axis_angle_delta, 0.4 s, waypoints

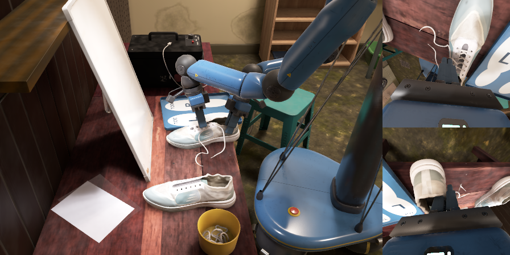R 383 72 58, 23 39 -89, -59 79 19, 9. L 473 122 101, -30 10 -95, 39 -89 -22, 1. Base. Camera 239 1090 825, 22 -77 -60, -96 -28 1

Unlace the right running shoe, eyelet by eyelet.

right position: -0.1 -0.1 -0.4; rotation: -0.69 -0.29 0.66 0.5; gripper: 0.0
left position: 0.0 0.0 0.0; rotation: 0.75 0.63 -0.21 0.4; gripper: 2.1
base: 0.0 0.1 0.0
